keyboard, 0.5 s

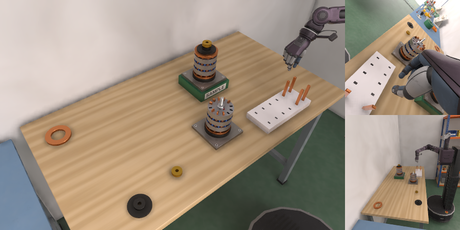R 472 679 921, 0 100 0, -80 0 -60, 9, tips 13 24 105, 13 55 105, 5 37 62, -8 34 56, -18 32 50. Base. Camera 891, 0 72 69, 100 0 0

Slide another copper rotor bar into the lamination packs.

> a2 s2 x1 B 11 -39 0.1
